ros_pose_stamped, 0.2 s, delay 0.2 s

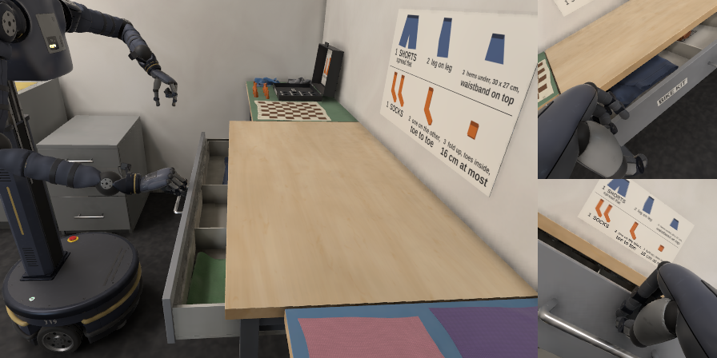R 557 -299 86, 73 15 -66, 67 1 74, 0, tips 14 36 124, 19 46 124, 6 44 68, -10 41 61, -22 40 55. L 431 149 246, -1 -32 -95, -95 28 -9, 34, tips 15 -13 124, 15 -80 125, 7 -44 74, -10 -41 66, -21 -39 59. Base. Camera 715 -1291 624, 9 89 -45, 100 -8 4
right_pose: {position: {x: 0.5569, y: -0.2987, z: 0.0864}, orientation: {x: 0.620, y: 0.669, z: 0.333, w: 0.238}}
right_gripper: {position: 0.0000}
right_thumb: {thumb_x: 0.0136, thumb_y: 0.0358, thumb_z: 0.1238}
right_index: {index_x: 0.0189, index_y: 0.0458, index_z: 0.1239}
right_middle: {middle_x: 0.0063, middle_y: 0.0438, middle_z: 0.0684}
right_ring: {ring_x: -0.0099, ring_y: 0.0411, ring_z: 0.0608}
right_little: {little_x: -0.0215, little_y: 0.0397, little_z: 0.0554}
left_pose: {position: {x: 0.4308, y: 0.1487, z: 0.2458}, orientation: {x: 0.585, y: -0.795, z: 0.128, w: 0.099}}
left_gripper: {position: 0.0341}
left_thumb: {thumb_x: 0.0149, thumb_y: -0.0131, thumb_z: 0.1243}
left_index: {index_x: 0.0150, index_y: -0.0804, index_z: 0.1253}
left_middle: {middle_x: 0.0066, middle_y: -0.0440, middle_z: 0.0741}
left_ring: {ring_x: -0.0099, ring_y: -0.0407, ring_z: 0.0658}
left_little: {little_x: -0.0213, little_y: -0.0389, little_z: 0.0595}
base: {forward: 0.0000, left: 0.0000, turn_left: 0.000}

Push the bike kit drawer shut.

right_pose: {position: {x: 0.6109, y: -0.2979, z: 0.0864}, orientation: {x: 0.620, y: 0.669, z: 0.334, w: 0.239}}
right_gripper: {position: 0.0003}
right_thumb: {thumb_x: 0.0136, thumb_y: 0.0398, thumb_z: 0.1218}
right_index: {index_x: 0.0186, index_y: 0.0520, index_z: 0.1249}
right_middle: {middle_x: 0.0062, middle_y: 0.0437, middle_z: 0.0688}
right_ring: {ring_x: -0.0100, ring_y: 0.0414, ring_z: 0.0611}
right_little: {little_x: -0.0209, little_y: 0.0396, little_z: 0.0561}
left_pose: {position: {x: 0.4312, y: 0.1486, z: 0.2452}, orientation: {x: 0.585, y: -0.795, z: 0.128, w: 0.100}}
left_gripper: {position: 0.0346}
left_thumb: {thumb_x: 0.0150, thumb_y: -0.0126, thumb_z: 0.1245}
left_index: {index_x: 0.0149, index_y: -0.0804, index_z: 0.1253}
left_middle: {middle_x: 0.0066, middle_y: -0.0440, middle_z: 0.0742}
left_ring: {ring_x: -0.0100, ring_y: -0.0407, ring_z: 0.0653}
left_little: {little_x: -0.0207, little_y: -0.0390, little_z: 0.0587}
base: {forward: -0.0001, left: 0.0000, turn_left: 0.000}
